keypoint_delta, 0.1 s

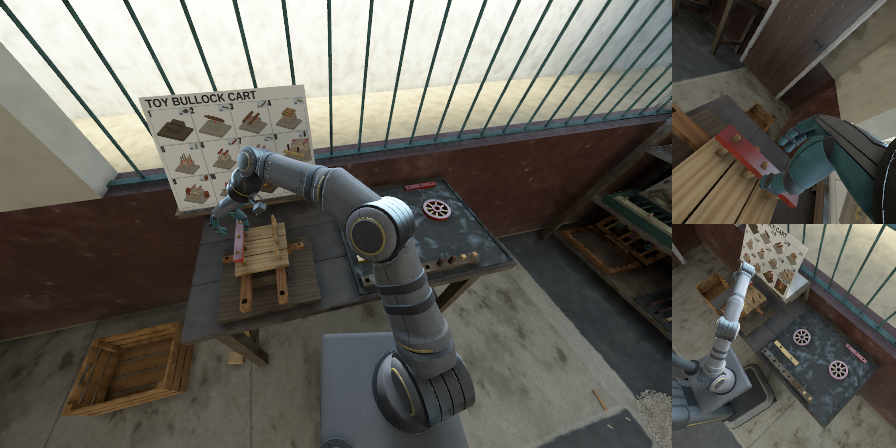R -275 472 383, -1 100 0, -97 -1 -22, 45, tips 13 11 105, 18 68 105, 3 68 105. Base. Camera 1448, 0 76 65, 100 0 0

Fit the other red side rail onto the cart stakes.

R500491500504500501496499498t500499500i500501500m500501500 B500500500
